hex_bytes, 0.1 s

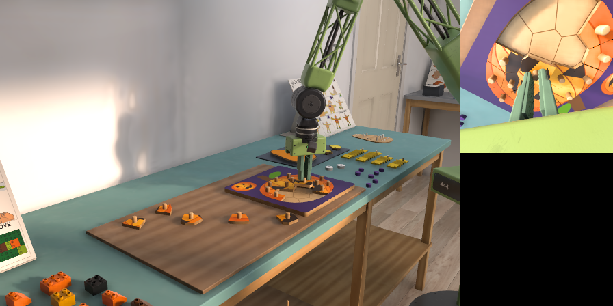R 224 450 1265, 0 100 0, -95 -1 -31, 11. Base. Camera 497, 0 28 96, 100 0 0

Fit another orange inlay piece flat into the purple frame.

8067F8828800800800EC6800800800
